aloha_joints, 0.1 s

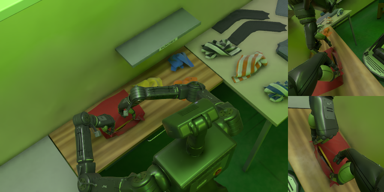R joints 59 17 -63 96 45 -89 41, 481 1 884, -21 -8 -97, 89 40 -23, 35, tips 15 22 124, 24 72 125, 6 72 125, -10 40 66, -21 39 60. L joints 48 30 -40 83 85 -91 -52, 473 127 870, -13 -1 -99, 1 100 -1, 0, tips 15 -41 125, 16 -54 126, 6 -45 63, -10 -43 56, -22 -42 51. Torso joints 414. Base. Camera -325 439 2433, 46 -31 -83, -62 -79 -5
[0.832, 0.516, -0.697, 1.444, 1.477, -1.581, -0.904, 0.00, 0.015, -0.041, 0.125, 0.016, -0.054, 0.126, 0.006, -0.045, 0.063, -0.010, -0.043, 0.056, -0.022, -0.042, 0.051, 1.022, 0.290, -1.099, 1.672, 0.783, -1.558, 0.709, 0.37, 0.015, 0.022, 0.124, 0.024, 0.072, 0.125, 0.006, 0.072, 0.125, -0.010, 0.040, 0.066, -0.021, 0.039, 0.060, 0.414, 0.000, 0.000, 0.000]

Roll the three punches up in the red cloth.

[0.832, 0.516, -0.696, 1.444, 1.477, -1.581, -0.904, 0.00, 0.019, -0.075, 0.107, 0.024, -0.018, 0.107, 0.007, -0.044, 0.063, -0.010, -0.043, 0.056, -0.021, -0.041, 0.051, 1.023, 0.259, -1.104, 1.649, 0.758, -1.587, 0.769, 0.37, 0.015, 0.021, 0.124, 0.024, 0.072, 0.125, 0.006, 0.072, 0.125, -0.010, 0.040, 0.066, -0.021, 0.039, 0.060, 0.414, 0.000, 0.000, 0.000]
